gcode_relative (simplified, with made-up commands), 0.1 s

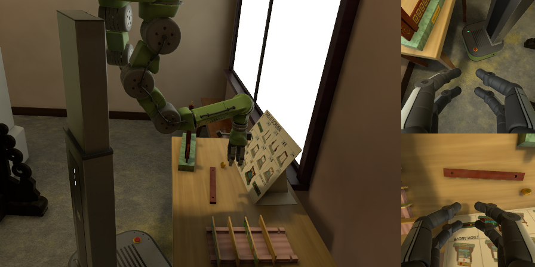R 405 -276 166, 0 1 -100, 51 86 1, 22, tips 18 -19 147, 18 19 146, -18 19 147, -18 -19 146. L 352 464 157, -17 -49 -85, -94 34 -1, 24, tips 19 20 146, 18 -20 147, -18 -20 146, -18 20 147. Base. Camera -408 -1144 842, 53 73 -43, 83 -55 8

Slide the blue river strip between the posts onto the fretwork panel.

T1 G91 G1 X-14.7 Y-17.2 Z0.6 A0.2 B0.1 C-6.0 S21.8
T2 G91 G1 X0.0 Y0.0 Z0.0 A0.0 B0.0 C0.0 S23.7
